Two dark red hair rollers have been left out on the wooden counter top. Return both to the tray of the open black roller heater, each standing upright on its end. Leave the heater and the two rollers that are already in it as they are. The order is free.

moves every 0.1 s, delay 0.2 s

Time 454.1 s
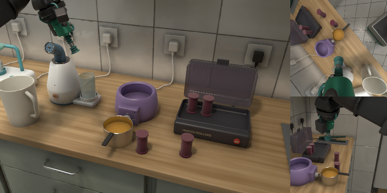C531 R456567416538592499433527431040e425532396

hold
R506504498
R515511494501500501500
R527519490502500503500
R535525487503499505500
R541530485502499508500
R544532484501500510500
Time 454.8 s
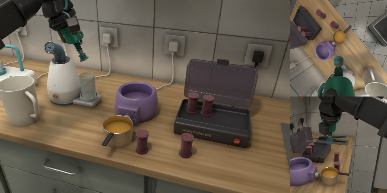C531 R464572413535593501433526431040e431535394

R543532484500500511500
R542533484500500512500
R541535485499500512500
R540538486499500512500
R534539488499500511500
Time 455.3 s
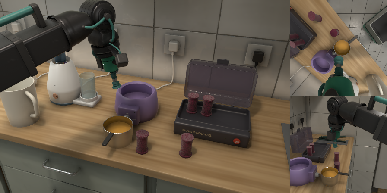C531 R486589405517599502429514431040e457546388

R527539489500500509500
R519536492500500506500
R510529496499500504500
R504519499
R501508500
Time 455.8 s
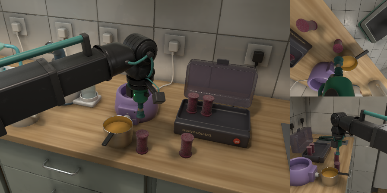C531 R501609400501600501428501431040e479561385

hold
hold
R500501500
R500508500501500500500
R500516500
R500521501
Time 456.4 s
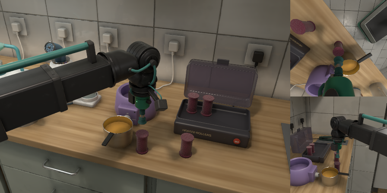C531 R501612400500600500428500431040e481566386

R500520501500500500460
R500516500
R500512500
R500507500
hold
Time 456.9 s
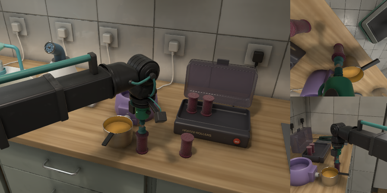C531 R501621400500600500428500431040e481573385

hold
R501492500
R501482500
R502472501
R503466501
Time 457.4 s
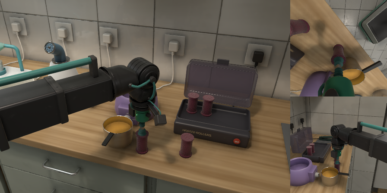C531 R501622400500600500428500431000e481574385

R509469503
R512475503
R509486503
hold
hold
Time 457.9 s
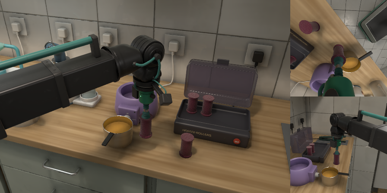C531 R504607401500600501428501431000e484562387

R500500500
R503500500
R512499503
R524497507
R538496512
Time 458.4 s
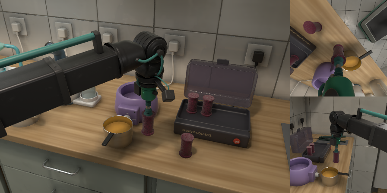C531 R505606402500600500428500431000e485560387

R548495515
R554496516
R556497516
R554498516
R554499516
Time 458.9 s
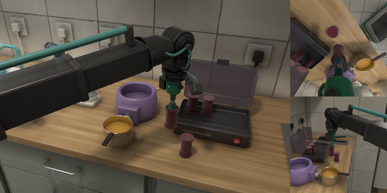C531 R525604408500600500428500431000e504559394

R554500516
R555500516
R555500516
R553502516
R546510514
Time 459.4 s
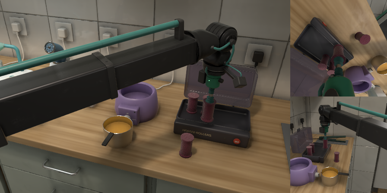C531 R553604417500600500428500431000e532558404

R537518511
R521522506
R509523502
R501519500
R500512500
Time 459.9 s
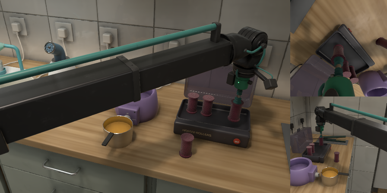C531 R574610424500600500428500431000e552563411

R500505500
R500502500499500500530
hold
hold
hold
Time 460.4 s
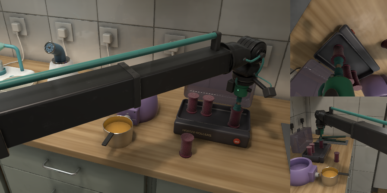C531 R574615424500600500428500431000e552568411

hold
hold
hold
hold
R499492500502500498500
R499484500503500495500
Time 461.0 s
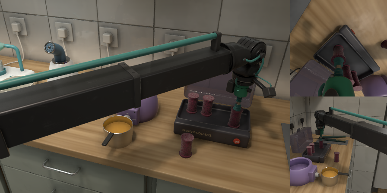C531 R574615424500600500428500431040e552568412

R497479498505500491500
R496480497508500487500
R492483495509500484500
R489486494509500483500
R486490492510500482500
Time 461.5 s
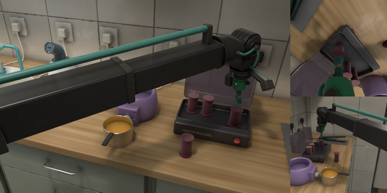C531 R573607423514599509429516431040e546562407

R484494490510500483500
R481497488510500483500
R478499487509500483500
R471501483508500484500
R464503478507500488500
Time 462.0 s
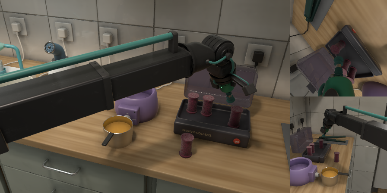C531 R565603418542587526439548437040e525563395

R460503476502500498500
R461502476496500507500
R469502481492500514500
R475503485490500517500
R480503488490500518500
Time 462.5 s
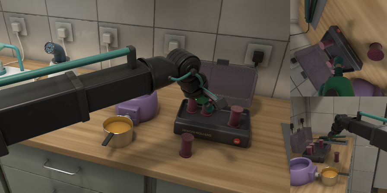C531 R547605407548583529442554439040e503567381

R481504489490500517500
R483505490491500517500
R485507491491500517500
R488509493491500516500
R489511494492500515500
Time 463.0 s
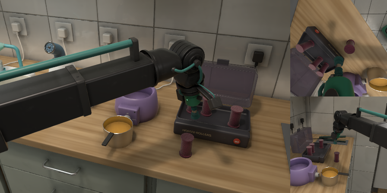C531 R537607400521597513430524432040e505562381

R493511496494500512500
R496511497495500509500
R499507499497500505500
hold
hold
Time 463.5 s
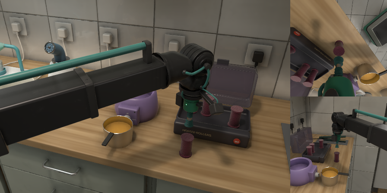C531 R533612398500600501428501431040e511565385

hold
R500509500
R500517500
R500520500
R500518500500500499460
R500516500
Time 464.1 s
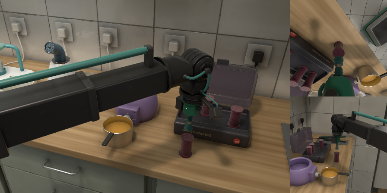C531 R533616398500600500428500431040e512569385

R500512500
R500506500
hold
hold
hold
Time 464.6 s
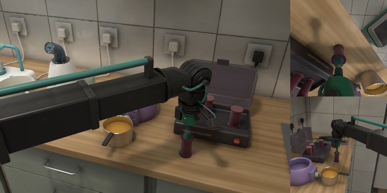C531 R533623398500600500428501431000e511575385

hold
R500492500
R500482500
R501471501
R503465503
R507469507
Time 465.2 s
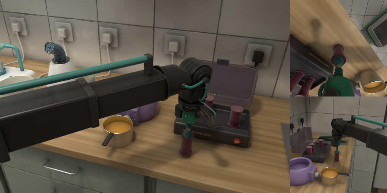C531 R533620398500600500428501431000e511572385

R509475510
R507487507
R503494503
hold
hold
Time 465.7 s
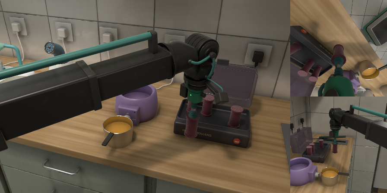C531 R536606401500600500428501431000e514560388

R508499509
R518497518
R529495529
R535495536
R539497540
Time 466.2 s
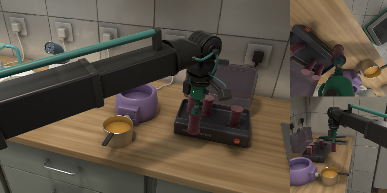C531 R539605404500600500428501431000e518559391

R539500541
R534509536500500500500
R526518527
R515524515500500500500
R506524507
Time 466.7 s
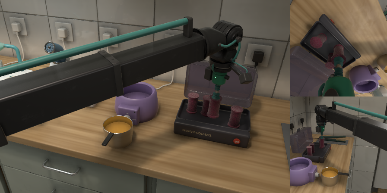C531 R557605424500600500428500431000e536559410

R500518501
R500511500
R500505500
R500502500500500500530
hold
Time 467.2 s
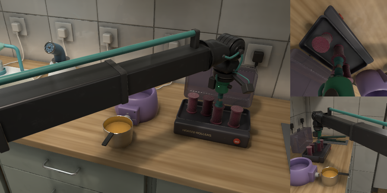C531 R561615428500600500428500431000e540568414

hold
hold
hold
hold
hold
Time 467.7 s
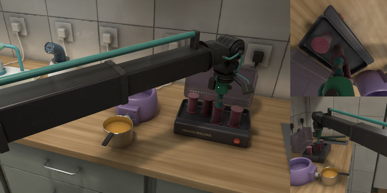C531 R561615428500600500428500431040e540568414

hold
R500492500501500499500
R500483500502500497500
R498475499505500492500
R496473498507500488500
R493472496509500485500
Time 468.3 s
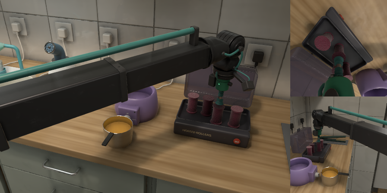C531 R561611428503600502428504431040e539565414

R491472494509500484500
R488473492510500484500
R485475491510500484500
R483478490510500485500
R481479489509500485500
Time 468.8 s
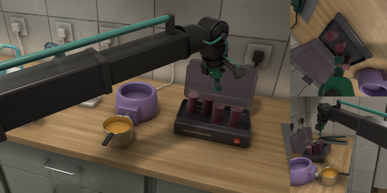C531 R556597425528594518433533434040e524555404

R483482489508500486500
R484484490508500487500
R488488493506500490500
R491491495504500492500
R495495497
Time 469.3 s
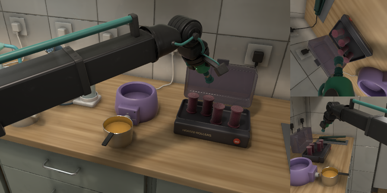C531 R548587420550581532444558441040e505552391

R498498499501500499500
hold
hold
hold
hold
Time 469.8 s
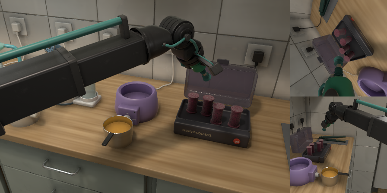C531 R546586419554577535447563443040e500552388

hold
hold
hold
hold
hold
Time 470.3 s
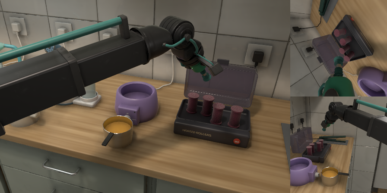C531 R546586419553577535447563443040e500552388

hold
hold
hold
hold
hold
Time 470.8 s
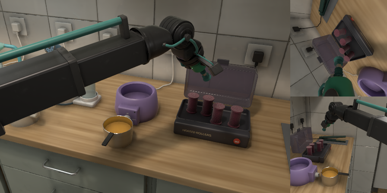C531 R546586419553577535447563443040e500552388

done
